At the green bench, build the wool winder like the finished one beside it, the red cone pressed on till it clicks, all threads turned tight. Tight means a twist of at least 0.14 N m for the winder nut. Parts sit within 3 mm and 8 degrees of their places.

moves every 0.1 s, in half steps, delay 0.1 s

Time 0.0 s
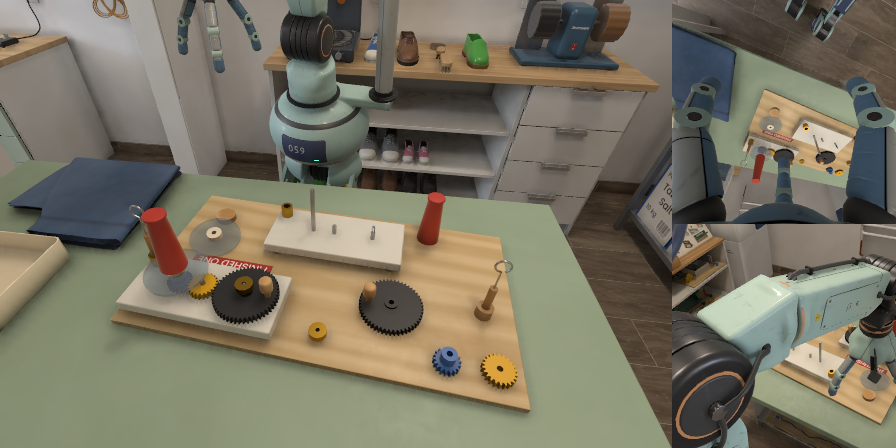C540 R450549439501600501595500470142t500418647i571541647m429541647e483470516

hold
B500501500
B501504500
B502508500
B503512500
B503516500
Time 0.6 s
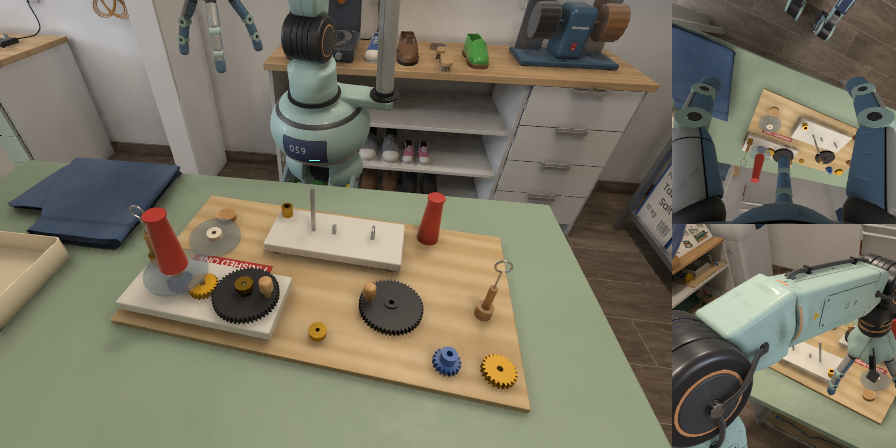C540 R451549438501600500595499470142t500418647i571541647m429541647e485470515

B504520500
B505523500
B506526500
B506529500
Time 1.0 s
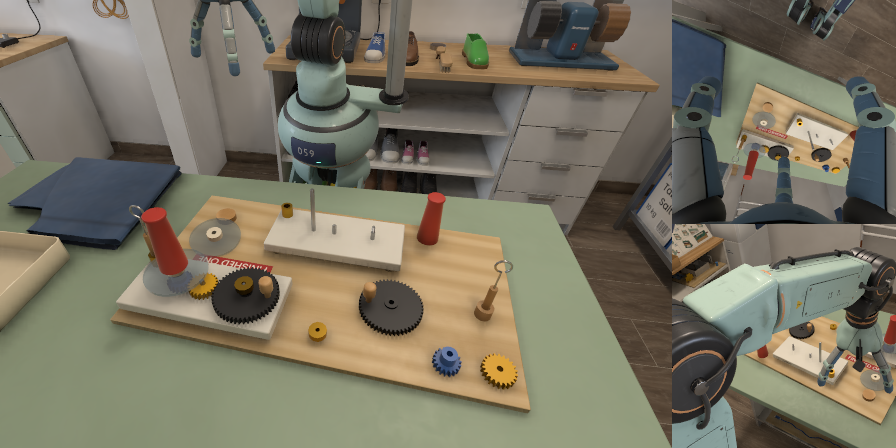C540 R457549434501600500595499470142t500418647i571541647m429541647e492470511

B507531500
B507533500
B508535500
B508537499
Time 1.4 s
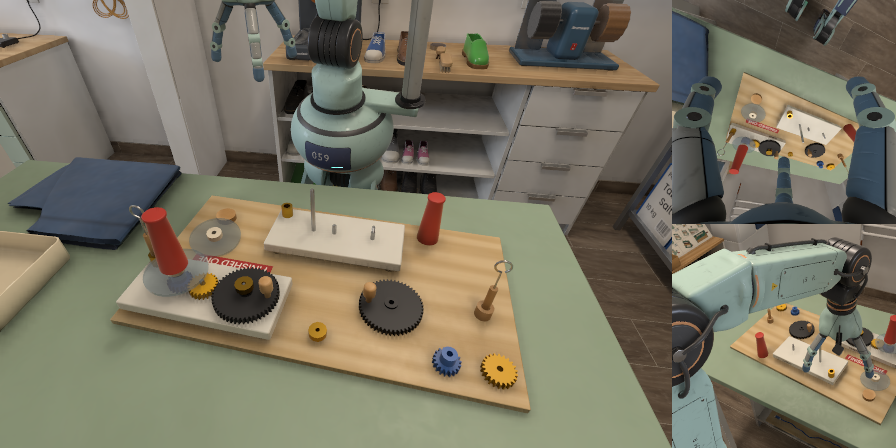C540 R470549427501600501595500470142t500418647i571541647m429541647e504470504

B508538499
B508538500
B508538500
B509538500
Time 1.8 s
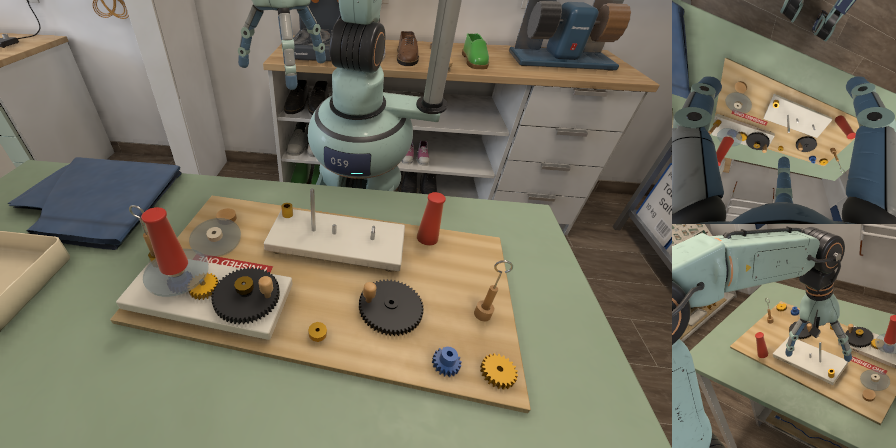C540 R483549420501600501595500470142t500418647i571541647m429541647e518470496

B509537500
B508536500
B507535500
B507533500
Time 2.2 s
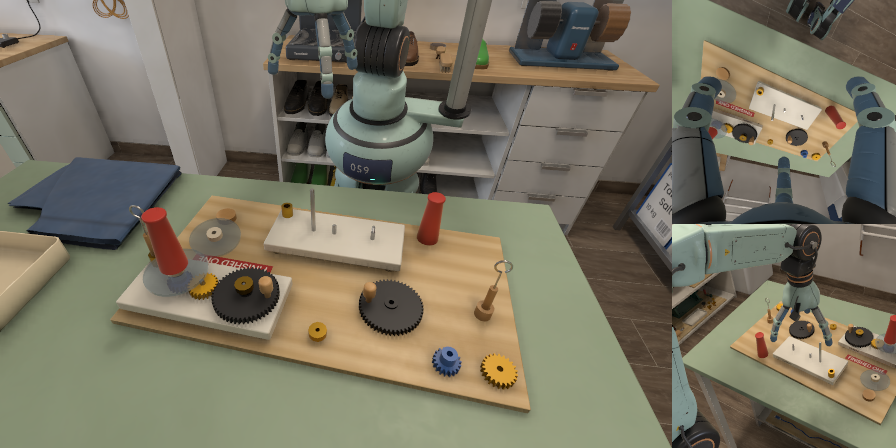C540 R498549411501600501595500470142t500418647i571541647m429541647e533470487

B507531500
B506528500
B505525500
B504521500
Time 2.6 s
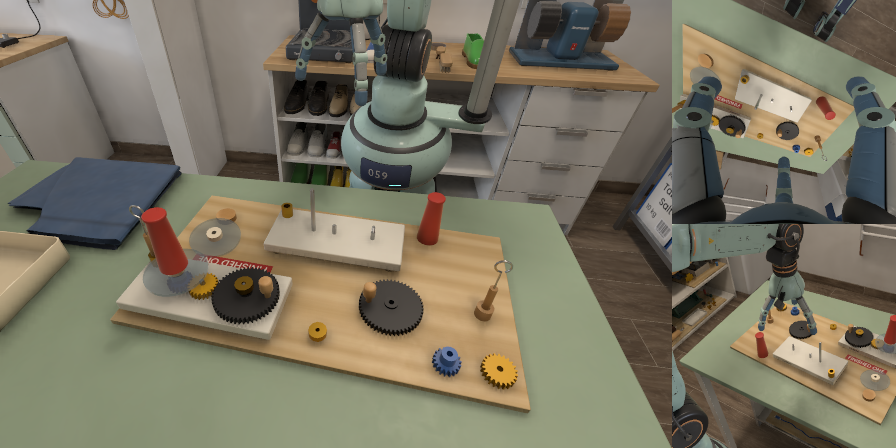C540 R512549403501600501595500470142t500418647i571541647m429541647e545470481

B504517500
B503514500
B503511500
B502507500
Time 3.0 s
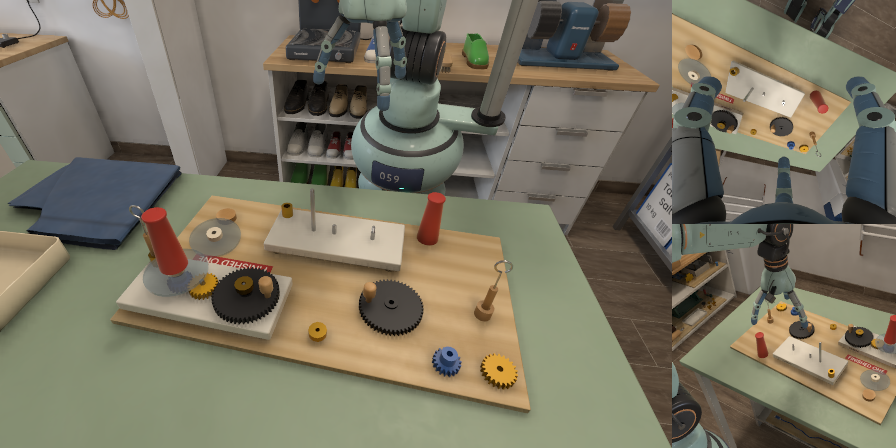C540 R519549399501600501595500470142t500418647i571541647m429541647e552470477

hold
hold
hold
hold
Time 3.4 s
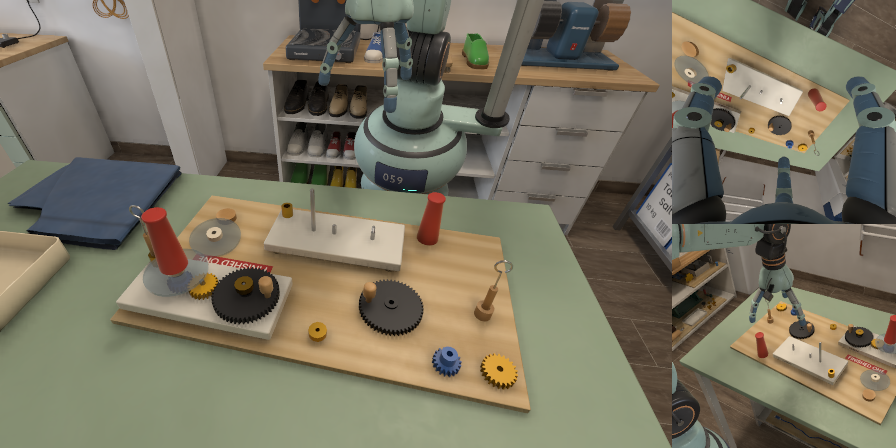C540 R520549398501600501595500470142t500418647i571541647m429541647e554470476

hold
R503496492500502500500t500512500i490494500m510494500
R510494483500504500500
R519502464500508500500t500511500i491495500m509495500
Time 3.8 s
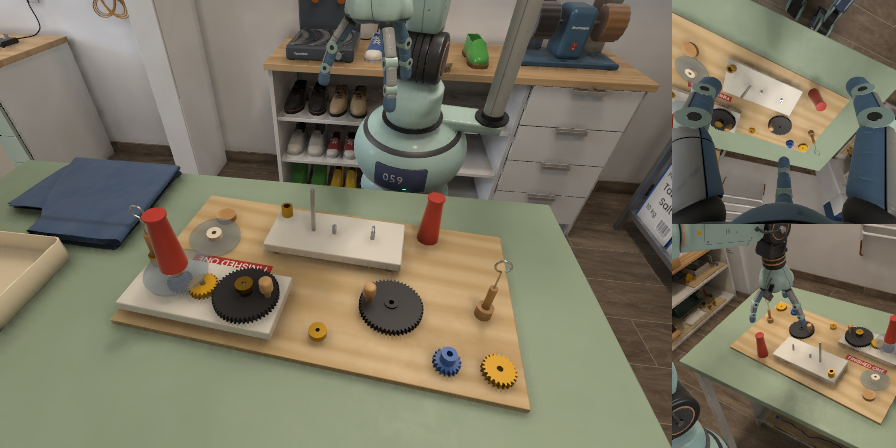C540 R520548398501600501595500470142t500421647i569540647m431540647e553470475

R527512447500512500500t500507499i491495499m509495499
R533522435500516500500t500506500i491495500m509495500
R539528427498518499500t500505500i491495500m509495500
R540532425498518499500t500506500i490494500m510494500
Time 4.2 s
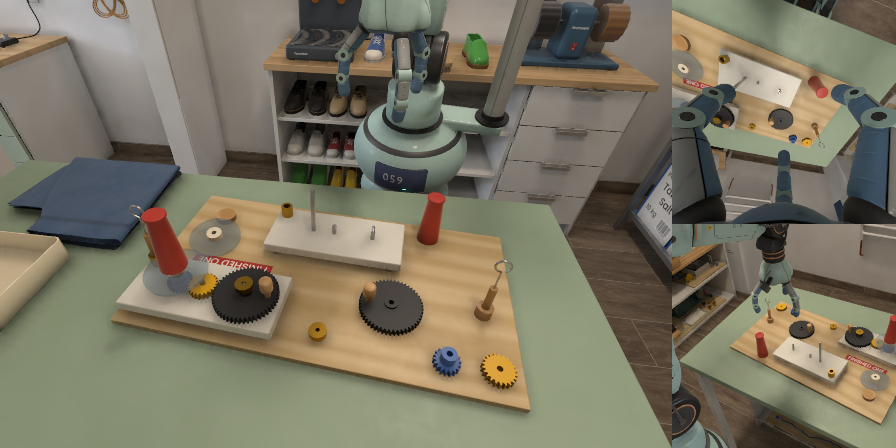C540 R526551388500600501592500461113t500434647i555532647m445532647e550471468

R539536424498518499500t500507500i490494500m510494500
R539538424498520499500t500508500i490494500m510494500
R540538425498520499500t500508500i491495500m509495500
R539538427497520500500t500508500i496498500m504498500
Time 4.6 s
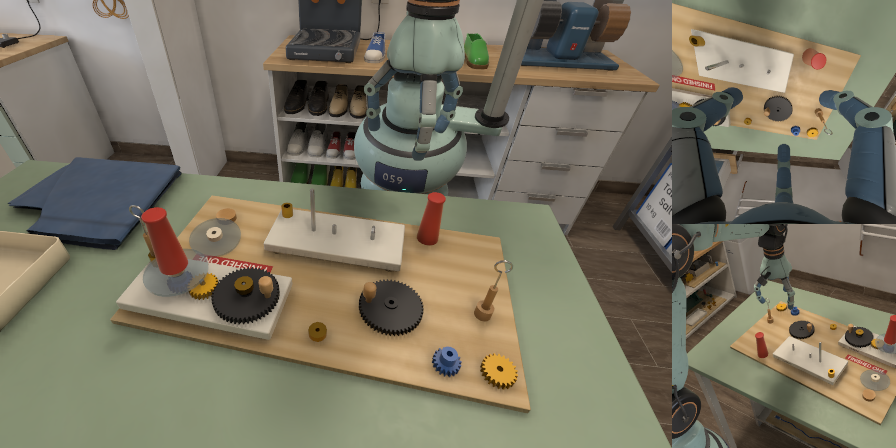C540 R534558371501600501586500449091t500442647i544525647m456525647e548476453

R538540429497520500500t500508500i496498500m504498500
R538542429498520499500t500508500
R537544430500518500500t500502500i493496499m507496499
R537544430500518500500t500514497i479488494m521488494
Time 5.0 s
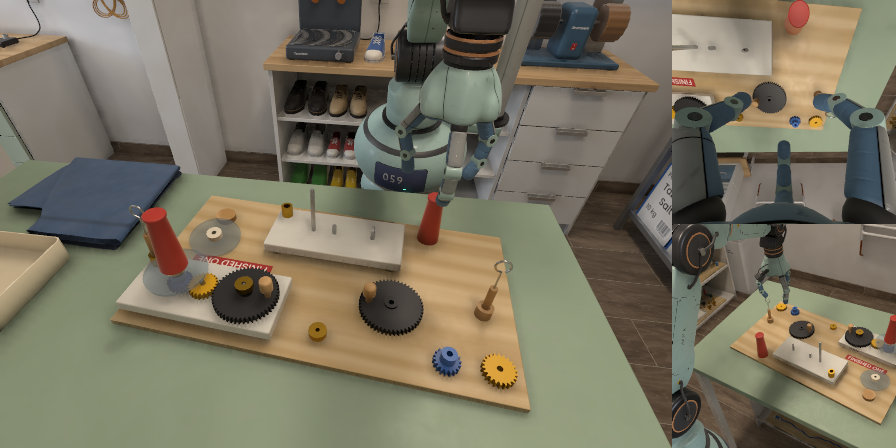C540 R542567355500600501577500436076t500452647i539523647m461522647e549483438

R537546430498520499500t500505499i495497499m505497499
R536548432498520499500t500501500i506503501m494503501
R536550432498520499500
R536552432497520500500
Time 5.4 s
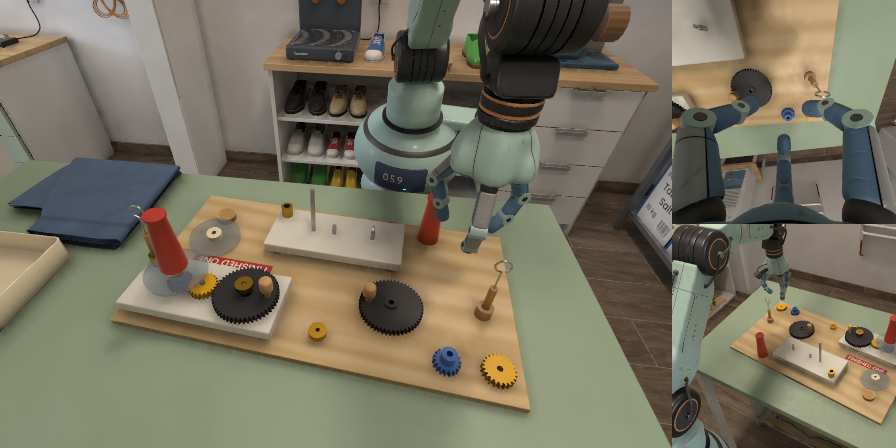C540 R549575342500600501568501427053t500460645i527516644m473516644e551494423

R533554435497520500500
R534558438498518499500
R531560441498516499500
R527566447497514500500
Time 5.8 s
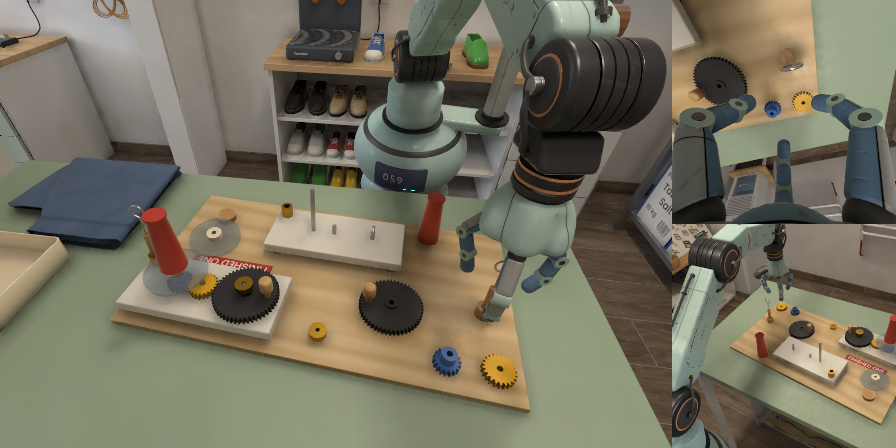C540 R557588325500600501555501417071t500456646i538522647m462522647e554508409

R522568457497512500500
R516566472498508499500
R507558488500504500500
R501542496
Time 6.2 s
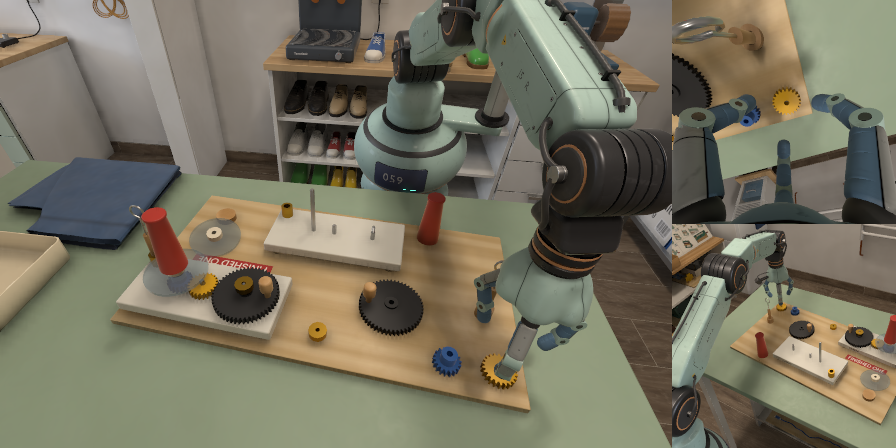C540 R562603316500600501548501412072t500456646i538522647m462522647e557524400

R500526500
R500514500
hold
hold
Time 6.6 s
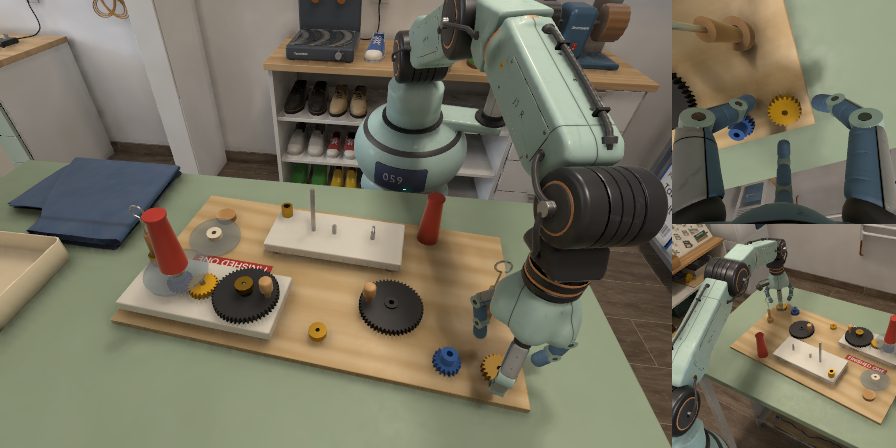C540 R562609316500600501547501412072t500456646i538522647m462522647e558527399

hold
hold
R497512498t500505500i496498500m505498500
R496522495
R498526496t500505500i496498500
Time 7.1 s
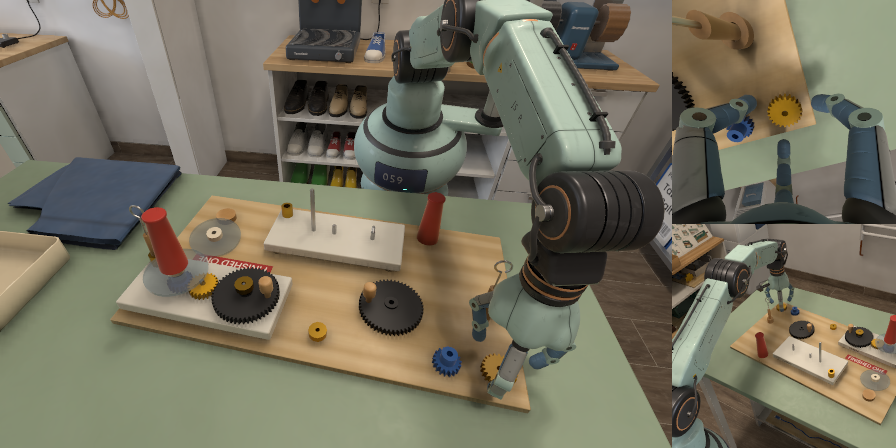C540 R562611315500600501547501412068t500458646i537521647m464521647e557528399

R501524498t500505500i495498500m504497500
R500516500t500509498i488493497m512493497
Rt500502500i497498500m502498500
Rt500512497i486491495m514492495
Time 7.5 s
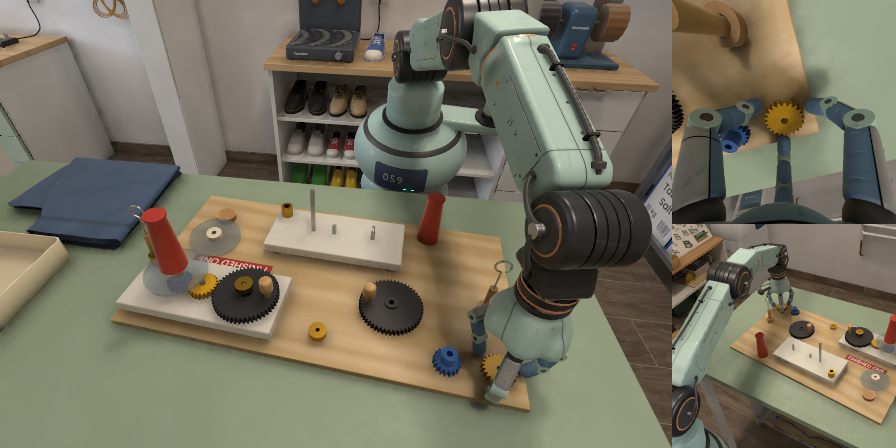C540 R562615315500600501547501412050t500466646i529517646m472516646e557530398

Rt500497501i504502501m496502501
hold
Rt500493502i508505503m492505503
Rt500497501i504502501m496502501
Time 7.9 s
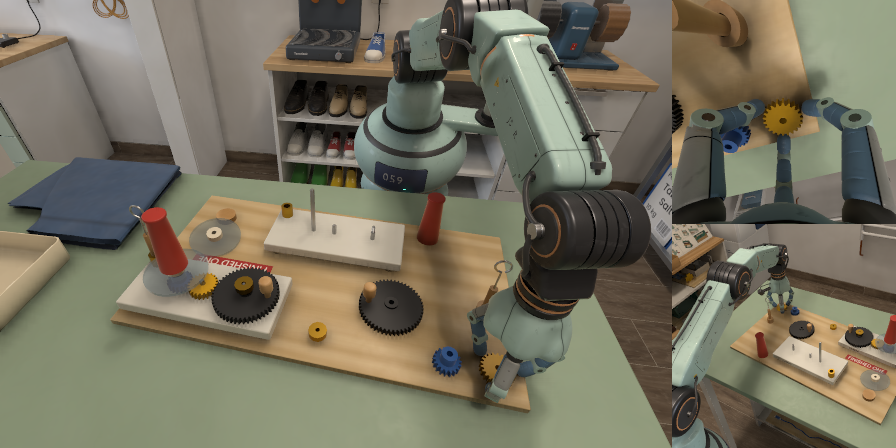C540 R562615315500600501547501412049t500466646i528516646m473516646e557530398

hold
Rt500505500i496498500m505497500
Rm505498500
R499500502t500506500m505498500
Rt500505500i496498500m505497500
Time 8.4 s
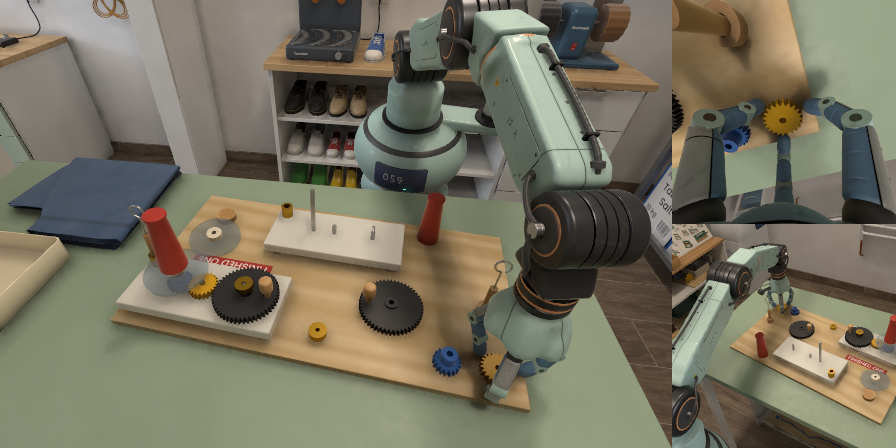C540 R562615315500600501547501412050t500467647i529516647m472516647e557530398

Rt500505500i496498500m504497500
Rt500506500i496498500m504497500
Rt500506500i496498500m505497500
Rt500503499i497498499m504498499
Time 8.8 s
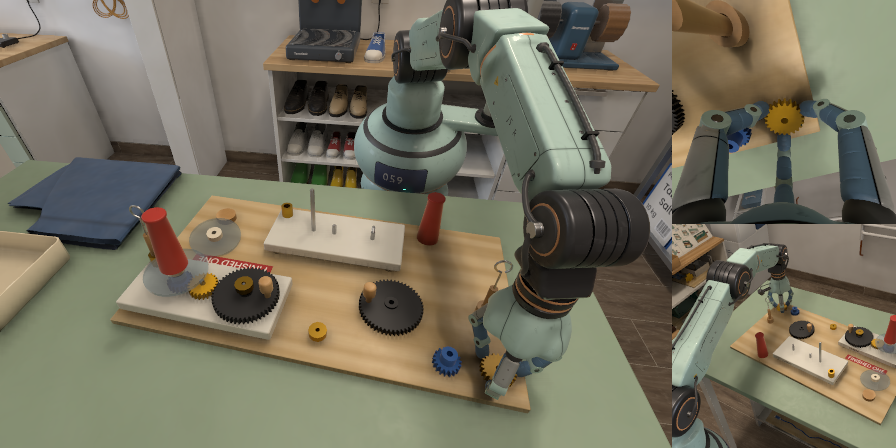C540 R561615315500600501547501412040t500473647i525514647m476514647e557530398

R500498500t500508496i490493495m511493495
R499482502t500514494i483489492m518489491
R496460505497500500500t500516493i481489491m520488490
R485438516
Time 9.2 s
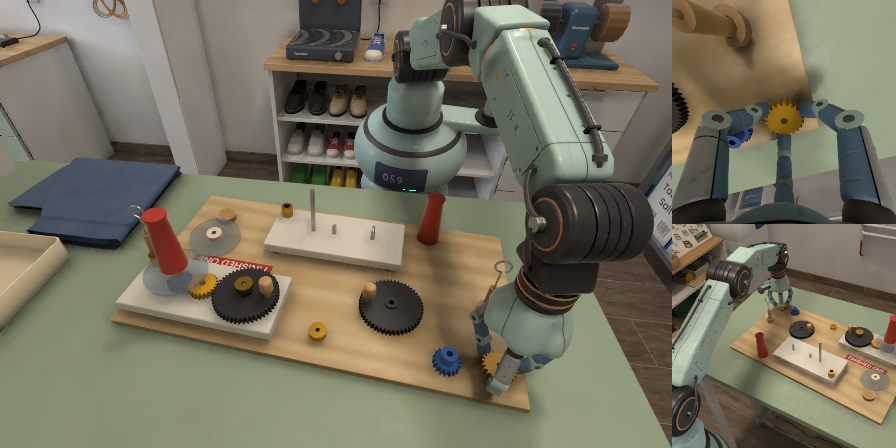C540 R561612315500600500547500412037t500474647i524513646m478513646e557529398

R472422531
R455428551
R441442566
R432460574
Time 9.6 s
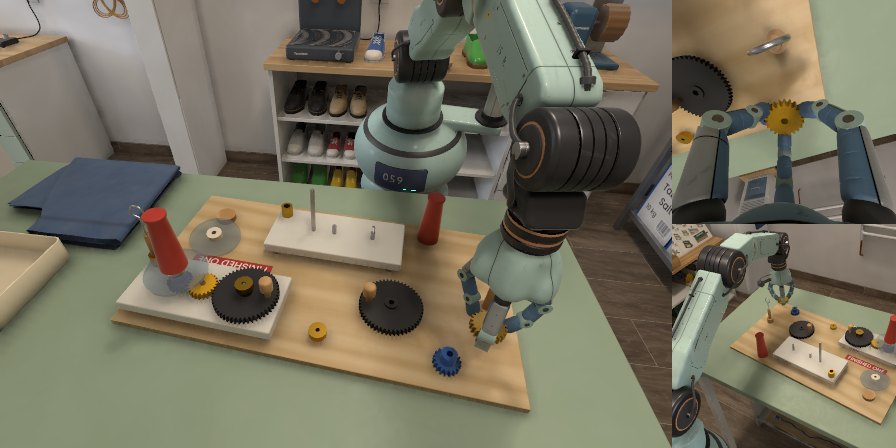C540 R556599322500600499547499412036t500474646i523513646m478514646e554514406

R429472579
R428484581
R426492582
R426500582
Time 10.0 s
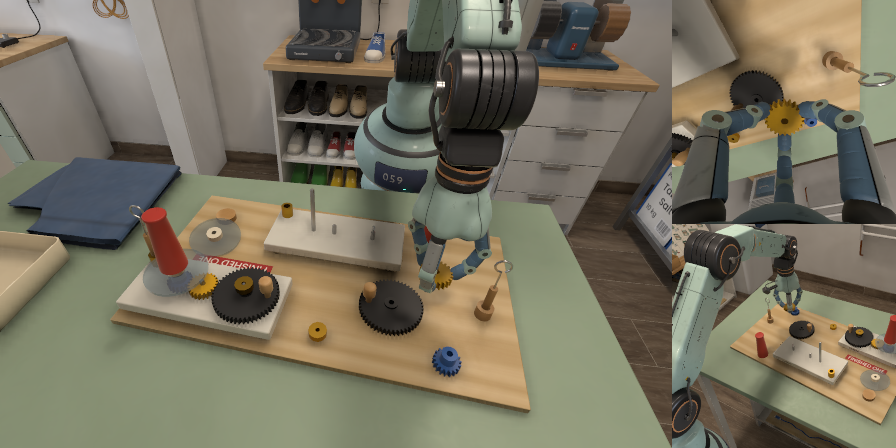C540 R541592339500600499547499412036t500474646i523513646m478514646e547497419

R426504582503502500500
R428508581
R428512581i481491491m518487490
R426516582
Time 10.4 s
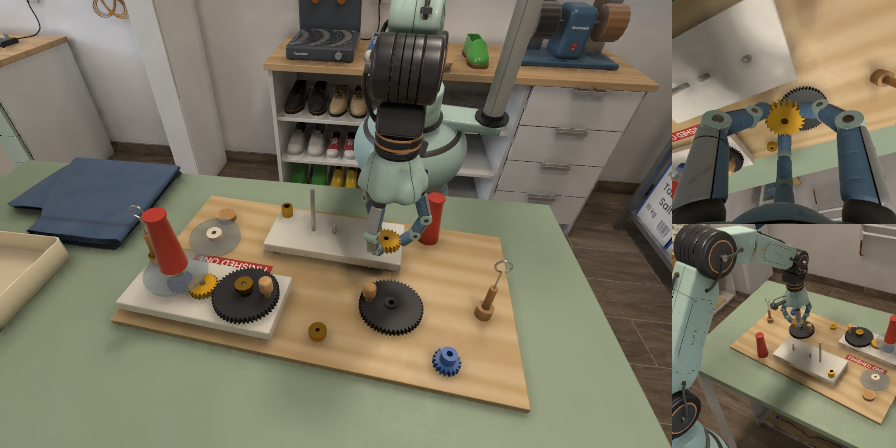C540 R523594359501600499546499411036t500474646i523513646m478514646e542489431

R429518579
R438522571
R446524559i483490492
R463524540
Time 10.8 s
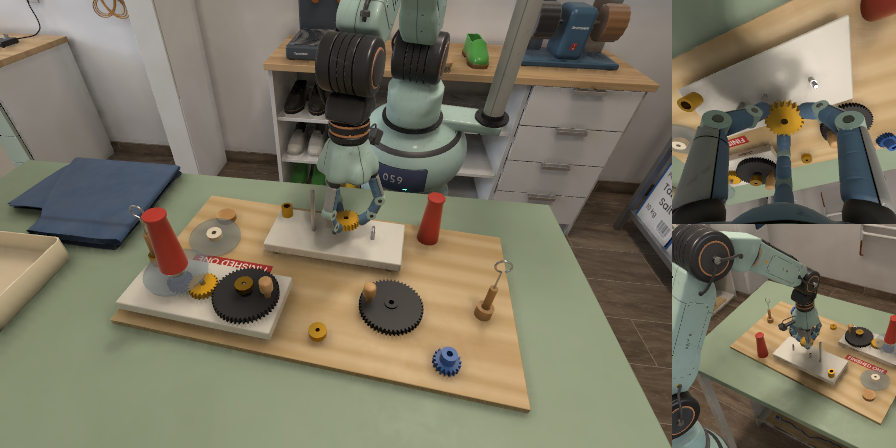C540 R510597374501600499546499411036t500474646i522514646m477513646e538484439

R478520523
R490512510500500503500
hold
R500500500502500501500
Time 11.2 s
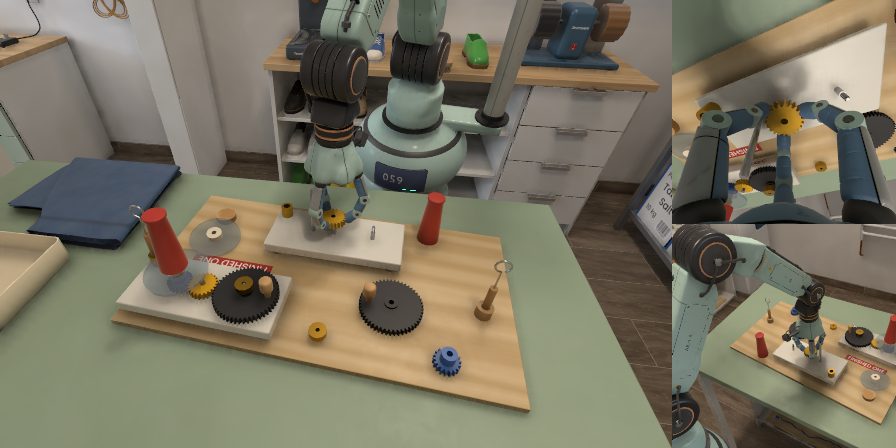C540 R505602380500600499546499411036t500474646i522514646m477513646e536484440

hold
hold
R503500500
R504504498500498500500
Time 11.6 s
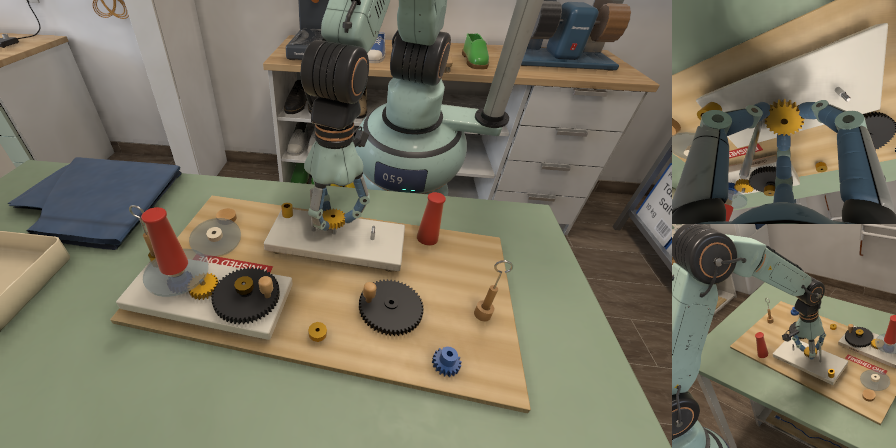C540 R505602380500600500546500411036t500474646i522514646m477513646e536484439

R504506495500496500500i483489492m520489490
R502510497
R501512498
R500512500
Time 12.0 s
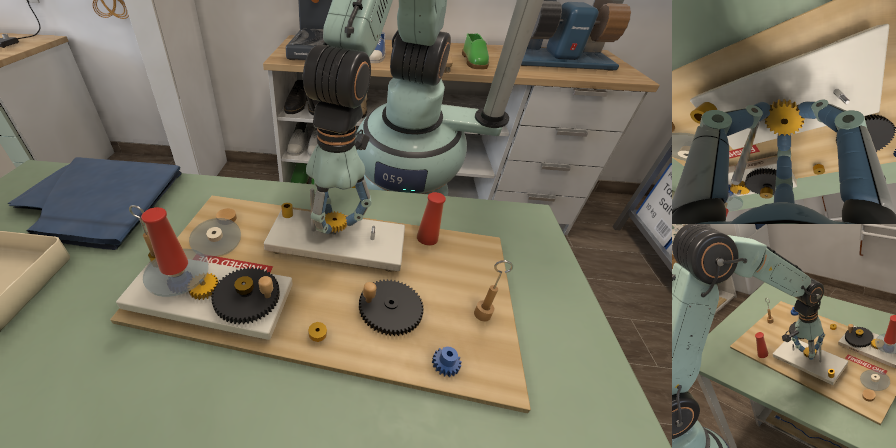C540 R505603380500600500548500412036t500474646i523513646m478514646e536485438

R500510500
R502510501
R502512501
R500512500
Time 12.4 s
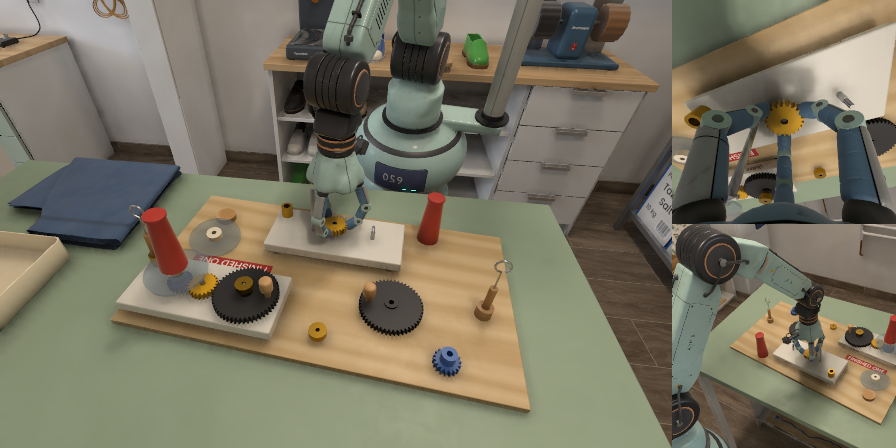C540 R505606380500600500548500412036t500474646i523513646m478514646e535486437

R500512500
R502512501
hold
Ri483491492m519487490
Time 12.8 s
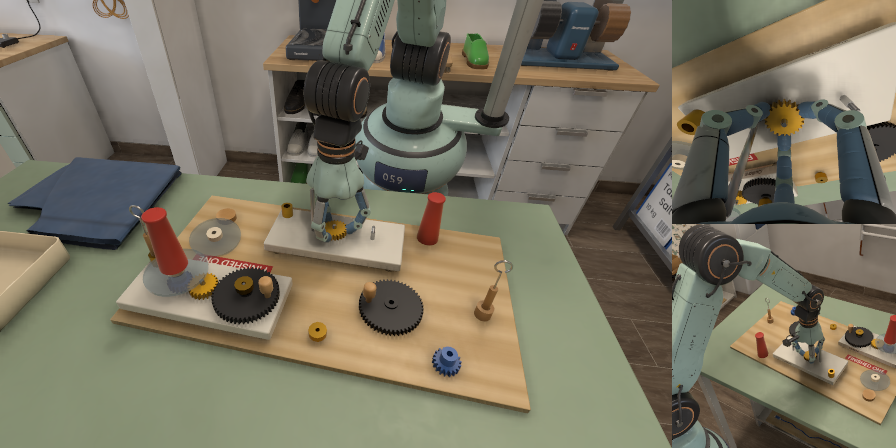C540 R505608380500600500548500412036t500474646i523513646m478514646e534487436

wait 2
Rt500509497i490494496m512492495
R500500500t500502499i498499499m502499499
Rt500498500i502501500m499501500
Rt500496500i503502500m497502500
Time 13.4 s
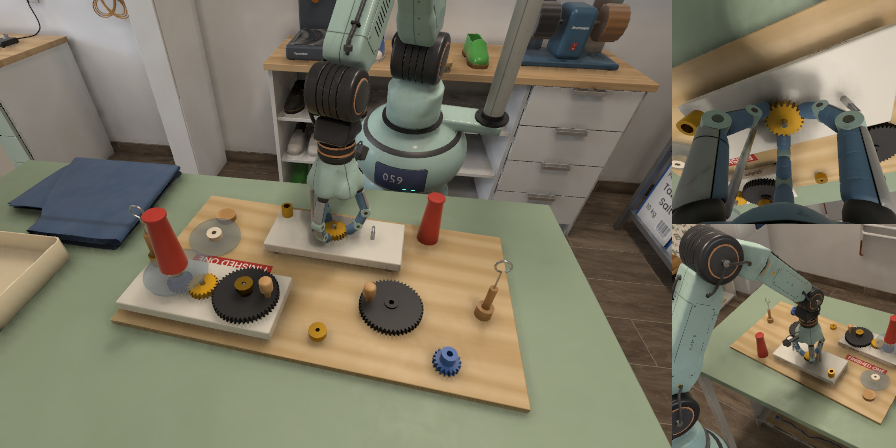C540 R505608380500600500548500412038t500474646i523514646m476513647e534487436

R500492500t500492500i507504500m494504500
R500482500t500480500i518510501m481511500
R501472498t500471500i526515501m474515500
R505466494i521512501m479512500
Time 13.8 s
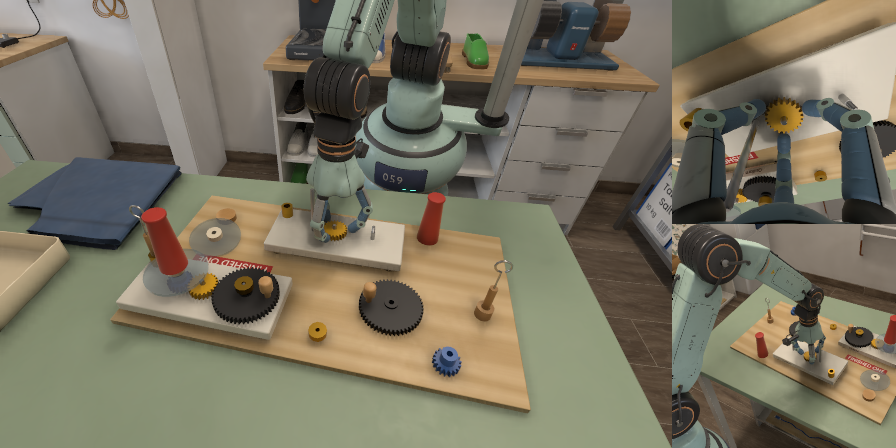C540 R505606380500600500548500412055t500464647i530518646m469518647e535486437

R510466483i513507499
R519470472
R525478459
R531484448
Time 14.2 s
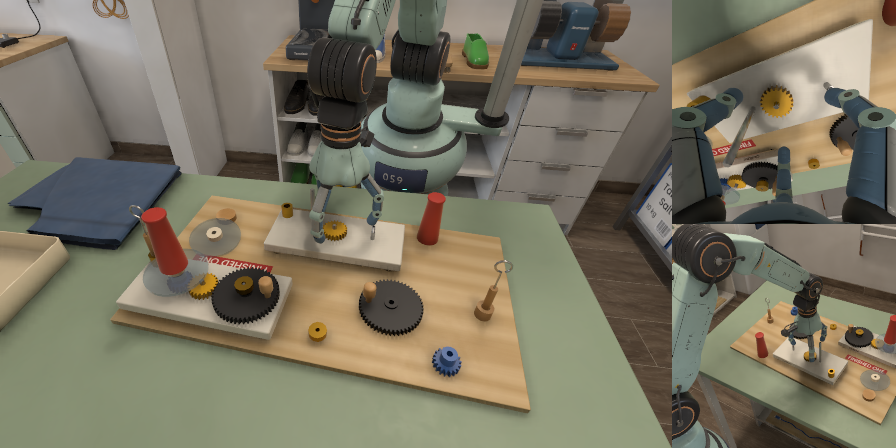C540 R508599376500600500548500412102t500441647i551530647m449529647e537485438

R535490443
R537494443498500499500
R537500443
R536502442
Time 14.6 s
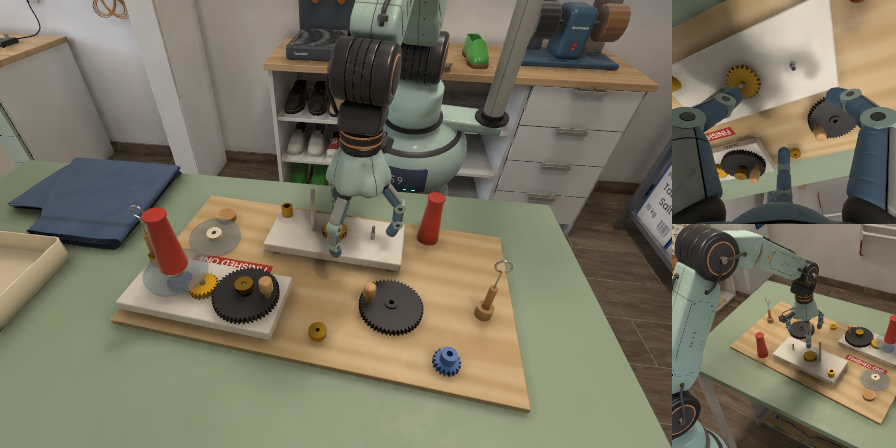C540 R515597364500600500548500412103t500441647i552530646m449530647e538488433

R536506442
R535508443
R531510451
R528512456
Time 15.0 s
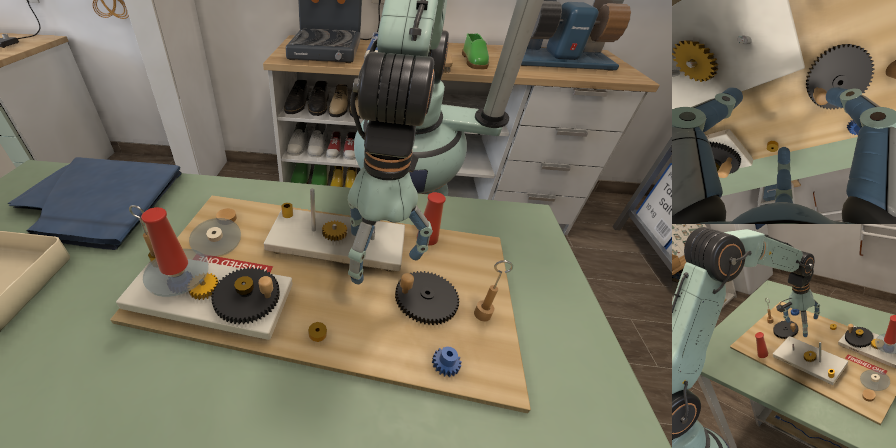C540 R522598352500600500548500412103t500441647i552530646m449530647e540493425

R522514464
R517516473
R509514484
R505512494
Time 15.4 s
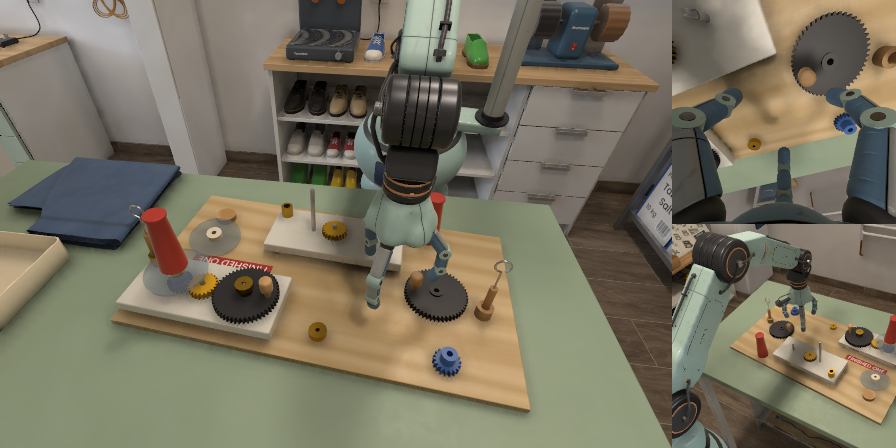C540 R527601344500600500548500412103t500441647i552530646m449530647e542499419

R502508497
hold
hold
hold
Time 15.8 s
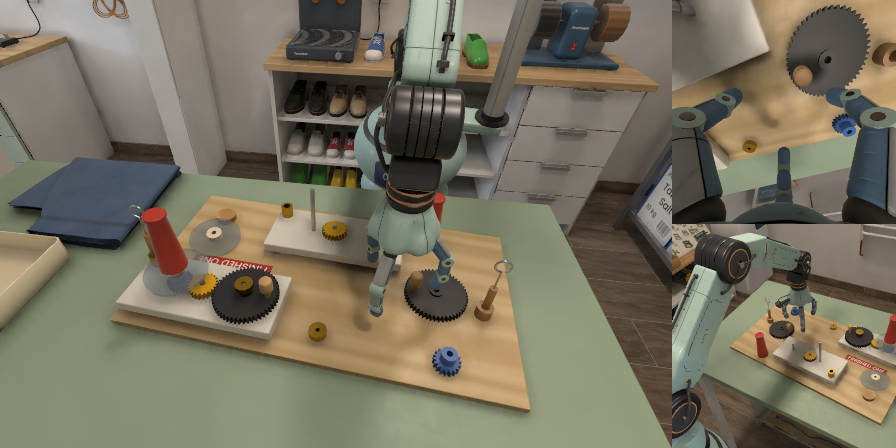C540 R528602343500600500548500412103t500441647i552530646m449530647e542500418

hold
R512494504500486500500t500496500i503502500m496502500
R528490509500472500500
R551488515500458500500
R566490519500446500500
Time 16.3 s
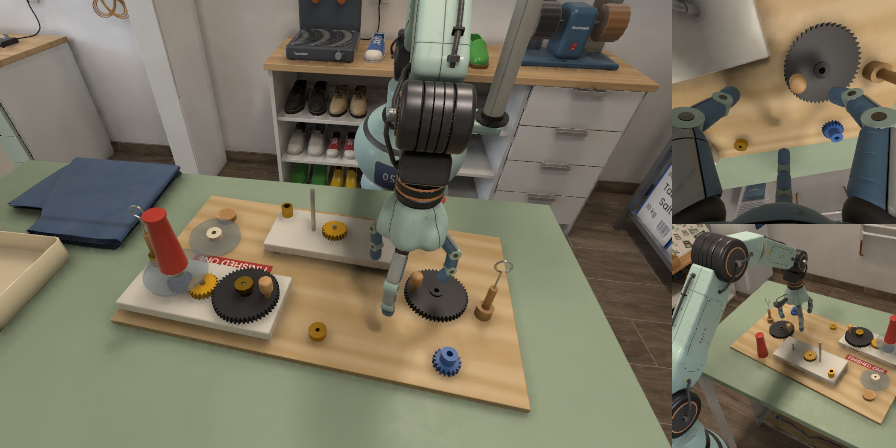C540 R532601344500600500560500420109t500437647i554531646m446531647e543498419

R568496518502440501500
R560502517502444501500
R539510511500456500500
R520516507500468500500
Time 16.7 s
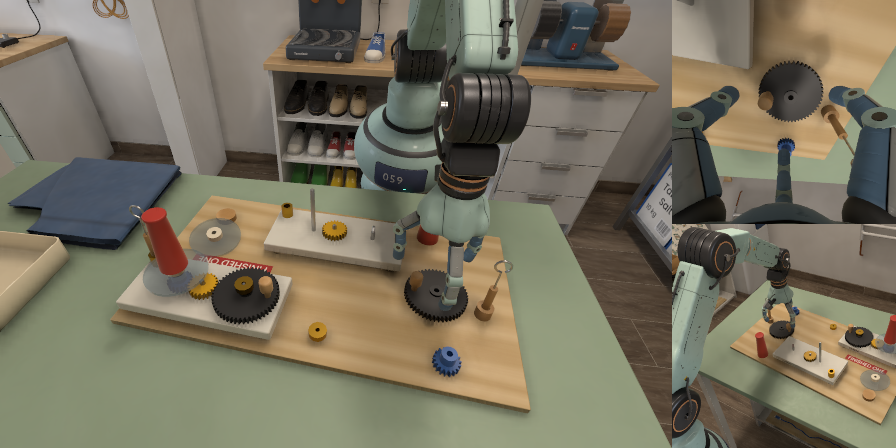C540 R546601348499600500587500451110t500437647i554532646m445531647e549495422

R508512503500482500500
hold
hold
hold
hold
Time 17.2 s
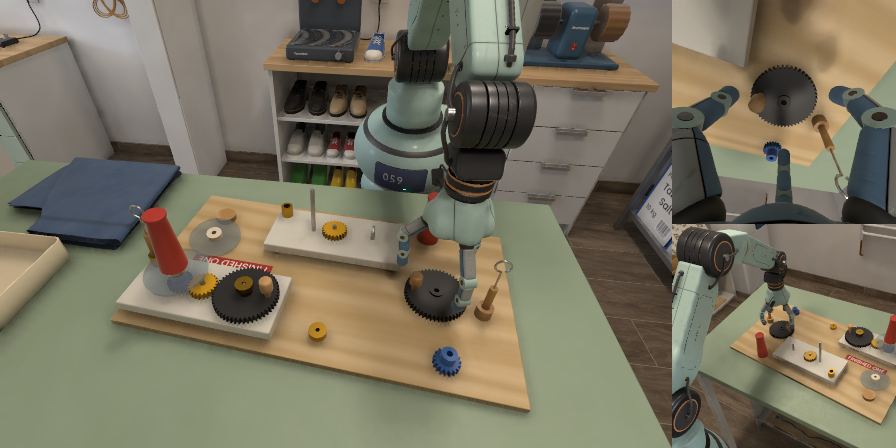C540 R547603348499600500592500461110t500437647i554532646m445531647e550495422

R501512498
R500526500
R500540500
R500548500
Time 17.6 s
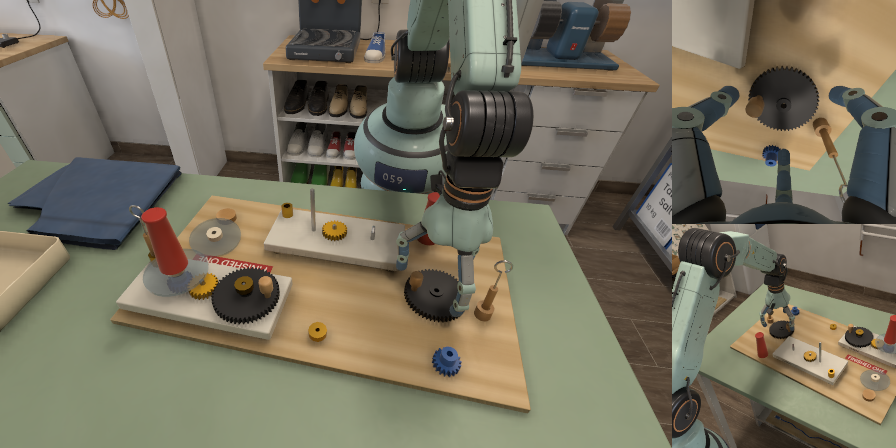C540 R547606348500600500592500461110t500437647i554532646m445531647e549496421

R500544500
R500534500
R500516500
hold
